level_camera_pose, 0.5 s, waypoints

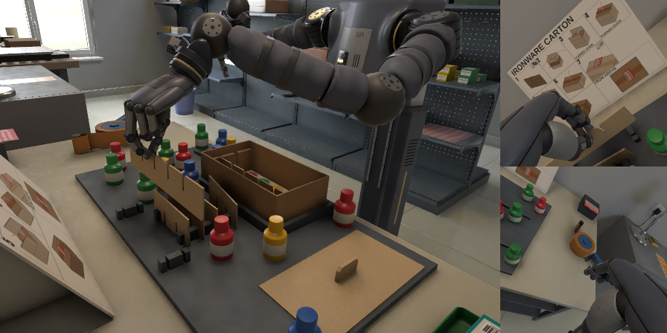R -127 195 1141, 0 100 0, -91 0 -41, 96, tips 15 -12 123, 21 106 124, 4 106 125, -13 107 122, -28 104 102. L -170 226 568, -9 99 -7, 78 11 62, 0, tips 15 -41 124, 23 -54 125, 6 -53 125, -10 -42 57, -22 -41 51. Base. Camera 386, 1 41 91, 100 -3 0
R468549535500600500409500459096t500500500i500500500m500500500r500500500l500500500 L458557392491599493578511562000t500500500i500500500m500500500r500500500l500500500 B500500500

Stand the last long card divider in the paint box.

L473555405492599493582510557000t501489496i499506498m499507496r499499499l500499500
